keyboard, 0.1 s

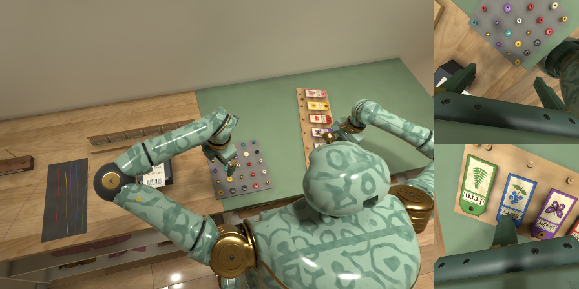R 501 931 543, -14 98 -10, -51 1 86, 0. L 19 781 397, 1 100 0, 68 0 -74, 110. Base. Camera 964, 2 86 51, 100 -2 0

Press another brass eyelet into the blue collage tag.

R> a4 r4 s4 q1 z15
